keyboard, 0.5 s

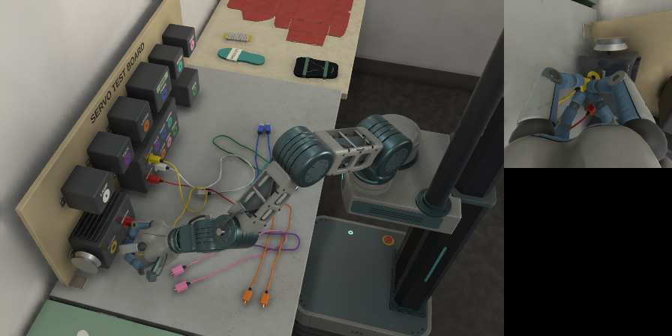R -298 1047 629, -82 53 20, -16 -55 82, 13, tips 0 -22 155, 9 0 150, 0 10 150, -19 0 155. Base. Camera 1932, 1 76 65, 100 -1 0

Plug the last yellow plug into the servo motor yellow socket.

> a10 r3 w2 k1 j1 x13
